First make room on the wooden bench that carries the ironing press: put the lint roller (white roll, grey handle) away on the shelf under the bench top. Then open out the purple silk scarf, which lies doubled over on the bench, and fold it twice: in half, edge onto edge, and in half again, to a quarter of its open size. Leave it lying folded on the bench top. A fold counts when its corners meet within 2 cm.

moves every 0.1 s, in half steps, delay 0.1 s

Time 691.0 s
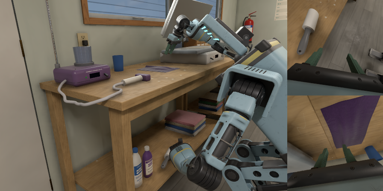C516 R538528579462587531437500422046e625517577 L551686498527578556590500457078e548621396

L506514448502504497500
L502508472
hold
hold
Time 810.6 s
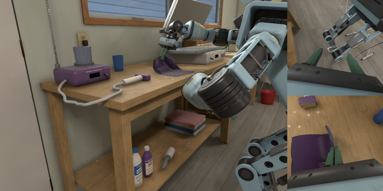C516 R523535546456586473428484567002e621506570 L589584450573566520526501403078e545535363

R474532524496500495500 L481406492498534506500
R475532522 L474408502500534507500
R478528519499500497500 L466412511500532507503e460508567
R488516511498500499500 L459416521501532506500
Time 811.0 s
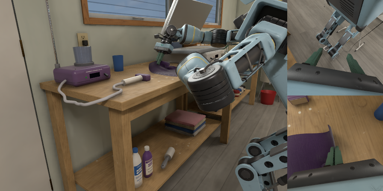C516 R517542551459586470427489568002e616507563 L586564448571570502501502400078e539534370

L454420529501532506500
L448426537502532508500e450478599
R501500503 L443432546503530509500e448446588
L439440551503526509500e455430581
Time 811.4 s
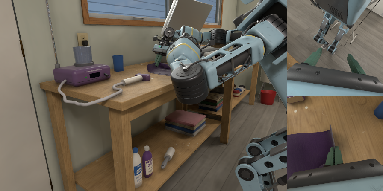C516 R515545553459586469427489568002e614507561 L574545454564575484474502403081e526529394

L437446554503524509500e465430573
L436452558503524509500e472422573
L437456561505524511503e480420573
L441460566507524512500e487420569
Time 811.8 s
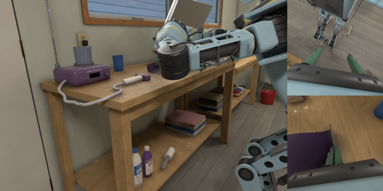C516 R515544553459586469427489568002e614507561 L562534465557579475458502409081e521517406

L446466570508522513500e495420569
L452474574509520516500e502418569
L460482577510520517500e509422569
L475494580514518519500e513430562
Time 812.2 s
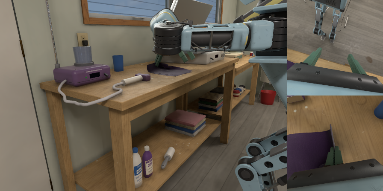C516 R515545553459586469427489568002e614507561 L550526482543585470442501419084e520496425

L491510578515512520500e517444557
L506524574515508520500e518452548
L516534569515506520500e516468540
L525540563517502518500
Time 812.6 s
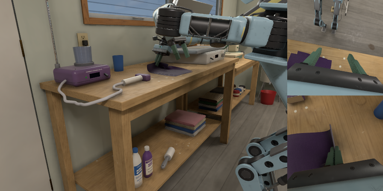C516 R515545553459586469427489568002e614507561 L549529498528593476435500424084e523486436

L532542560518502517500
L534542557517502518500
L534542557515502517500
L529536551514500515500
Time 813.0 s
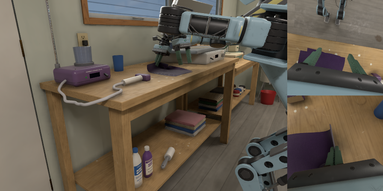C516 R515544553459586469427489568002e614507561 L555538511514598487433500425084e526487445

L522528539512500511500
L513516521
hold
hold
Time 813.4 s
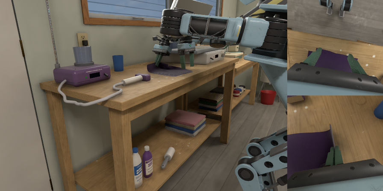C516 R515544553459586469427489568002e614507561 L559543518508599493433500426084e527488449

hold
L496514502499504502500
L493528503498508503500e503502507
L493532503498510503500e502508508
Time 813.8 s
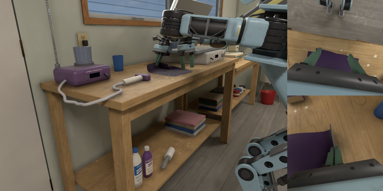C516 R515544553459586469427489568002e614507561 L559546518507599492431499427084e528489450

L493526503498508503500e501508506
L496518502
L499504502500502500500
hold
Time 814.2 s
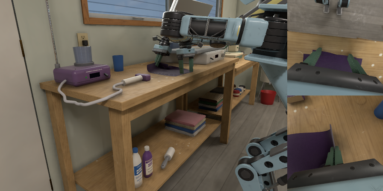C516 R515545553459586469427489568002e614507561 L558549519505599491429497430084e528490451

hold
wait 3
L500506500
L500510500
L500512500
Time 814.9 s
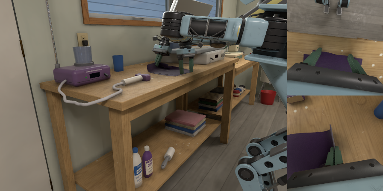C516 R515544553459586469427489568002e614507561 L558550518505599491428498430084e528491451

L500500500
hold
hold
hold
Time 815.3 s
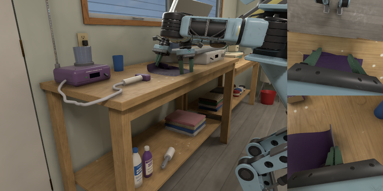C516 R515545553459586469427489568002e614507561 L558550519506599491428498430084e528491451

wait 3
L500502500
L500504500
L500506500
L498506499500500500500
hold
hold
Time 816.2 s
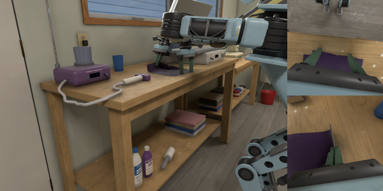C516 R515544553459586469427489568002e614507561 L558550518506599492428498430084e528491450

hold
hold
L500506500500500500500
hold
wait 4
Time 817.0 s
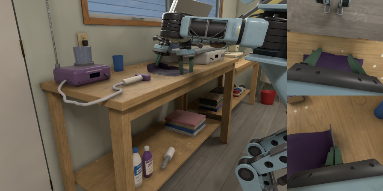C516 R515544553459586469427489568002e614507561 L558550519506600492428499430084e528491450

hold
hold
L498504499500500500500
hold
L500506500
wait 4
L498506499
L497506498
L496504495498500499505
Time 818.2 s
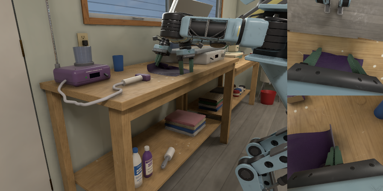C516 R515544553459586469427489568002e614507561 L558550518506600493428499430084e527491450

L496506495
L496506495500500500506
L494506494
L494506494500500500504
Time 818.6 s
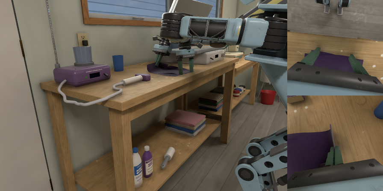C516 R515544553459586469427489568002e614507561 L557550518506600493428499430093e527491449

L493506496
L495504497498500499505
L496506495
L496506495500498500504
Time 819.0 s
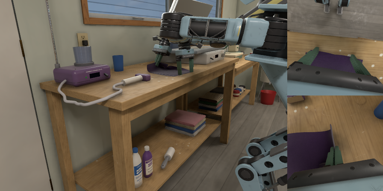C516 R515544553459586469427489568002e614507561 L556550517506599492428499431101e527491448

L494506494
L496506495500500500505
hold
hold
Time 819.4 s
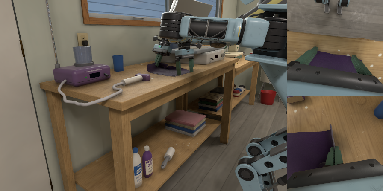C516 R515544553459586469427489568002e614507561 L556550516506600493428499430110e526491447

L498504499
hold
L498506499
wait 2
R507482493494500494500
R513462485491498489500
R516454480489496488500
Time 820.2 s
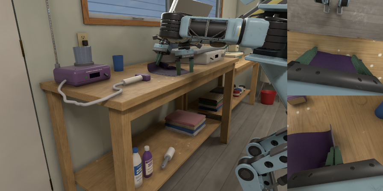C516 R516542552461586467427493568002e613506560 L556550516506600493428499430110e526491447

R519460479487496487500
R519462479487498484500
R520466477487498484500
R521466476488496485500
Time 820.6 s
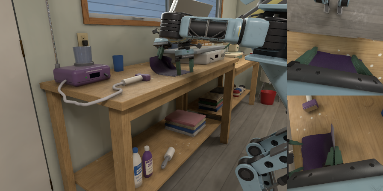C516 R520533548471586458425507566002e611500557 L556550516506600493428499430110e526491447

R522468479487496487500
R520468477487496487500
R520472477488496485500
R520472477490496486500
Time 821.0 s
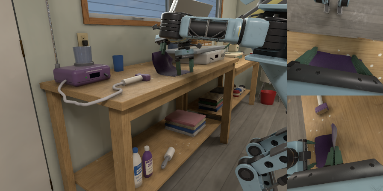C516 R526525542483584449425522562002e608494551 L556550516506600493428499430110e526491447

R518476481491498489500
R512484489494498494500
hold
R500500500498500499500
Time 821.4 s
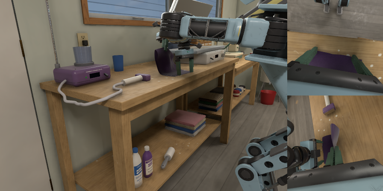C516 R528521539488583445425529560002e607492549 L556550516506600493428499430110e526491447

hold
hold
hold
hold
L498482499498498499500
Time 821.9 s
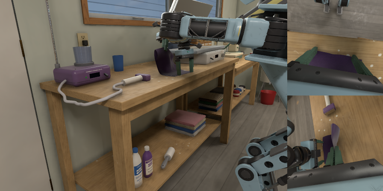C516 R528521539488583445426529560002e607491549 L556550516506600493428499430110e526491447

L498458496
L491438482
L484434460502500501500
L474438439503500502500
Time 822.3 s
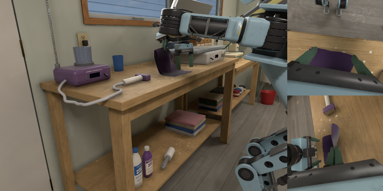C516 R528521539488583445426529560002e607491549 L554539512506600493429499430110e525486442

L465446423503500502500
L457454418503500502500e483478407
L452460417505500503500e488482403
L448468416505500503500e492494401
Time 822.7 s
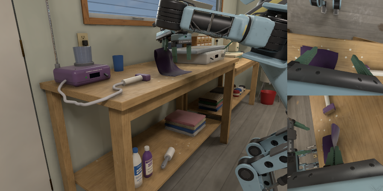C516 R528521539488583445426529560002e607491549 L546529497504600496429500430110e522483428

L443474416502500504500
L443478420501500503500
L446482427501500503500
L455486441502500501500
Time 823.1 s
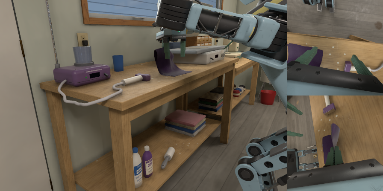C516 R528521539488583445426529560002e607492549 L534524479501600498429500430110e521483407

L468490459502500501500
L483496479
hold
L500500500
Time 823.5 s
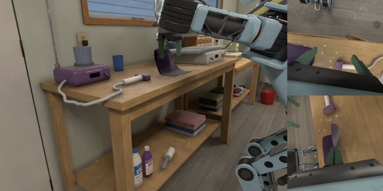C516 R528521539488583445426529560002e607492549 L528522472501600499429500430110e523485397

hold
R500502500
R503510495502502501500
R509520487504504505500
R514524483504504505500
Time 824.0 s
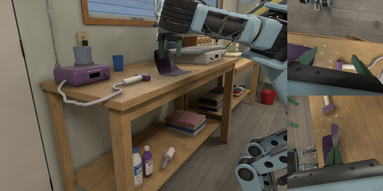C516 R529524538486584447426527562002e610496556 L528522472501600499429500430110e523485397

R518524476504504508500
R523526470509504511500
R527526467511504512500
R528522466511502512500
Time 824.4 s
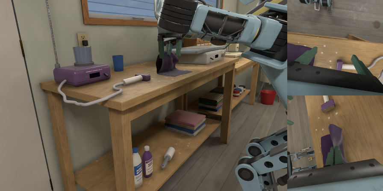C516 R533528533479585452427519565002e617503565 L528522472501600499429500430110e523485397

R526520469511502512500
R523518472513502513500
R521518476512502515500
R519518479512500515500
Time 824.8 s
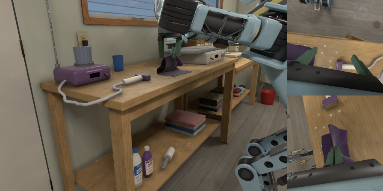C516 R539533527470587460427505568002e623508572 L528522472501600499429500430110e523485397

R517518482513500513500
R514518483513502513500
R513518485513502513500
R512518486513500513500
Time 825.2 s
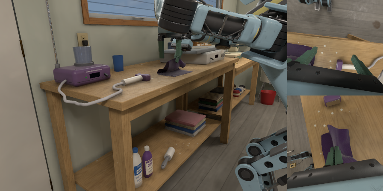C516 R542537523460586469428491568002e628511576 L528522472501600499429500430110e523485397

R511518488513500513500
R509516490513500513500
R509516490513502513500
R509516490513502513500
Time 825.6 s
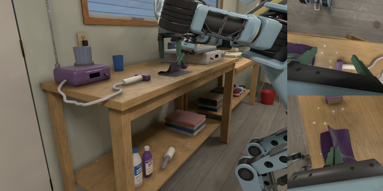C516 R545541520450584478430475567002e631513578 L528522472501600499429500430110e523485397

R508516491514500512500
R507514493514500512500
R507514493513500513500
R506514494513500513500
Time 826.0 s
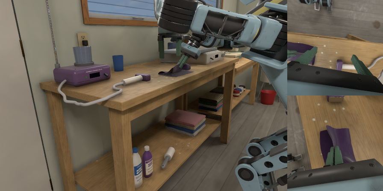C516 R546543519443581486433464565002e632514578 L528522472501600499429500430110e523485397

R506512494513500513500
R504512493513500513500
R503512495513500513500
R505512496512500511500
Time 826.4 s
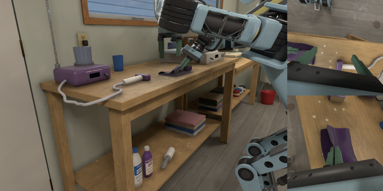C516 R547546517435575493437451561002e633516579 L528522472501600499429500430110e523485397

R504508498507500507500
hold
hold
hold
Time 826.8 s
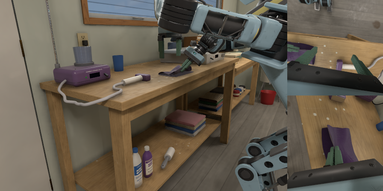C516 R548548517431573496440446558002e633518579 L528522472501600499429500430110e523485397

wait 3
R502502497503504502500
R506502494505508503500
hold
R503500499500502500518
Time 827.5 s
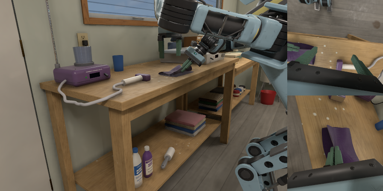C516 R549548516430572500442444559002e632518578 L528522472501600499429500430110e523485397

hold
R500500500
hold
hold
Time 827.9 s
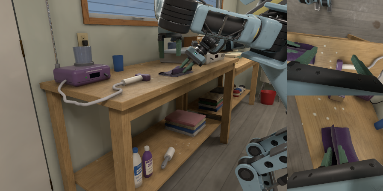C516 R549548516430572500443444559020e632518578 L528522472501600499429500430110e523485397

hold
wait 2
R515496486
R529488471498500499500
R535472466493500496500
